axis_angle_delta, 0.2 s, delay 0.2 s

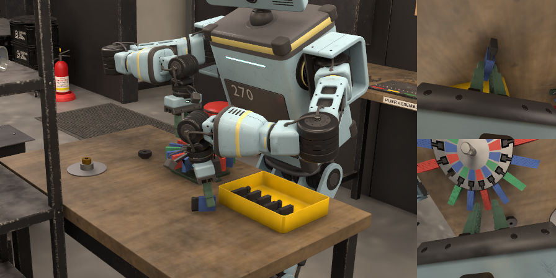R 295 -117 107, 0 -1 -100, 100 2 0, 22. L 438 186 28, -17 11 -98, -52 -85 0, 11. Base. Camera 1363 1268 682, -61 -72 -32, -77 64 2

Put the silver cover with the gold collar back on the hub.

right position: 6.9 -4.0 -0.2; gripper: 6.0
left position: -1.3 -1.5 6.0; rotation: -0.07 -0.14 0.99 3.4; gripper: 0.0
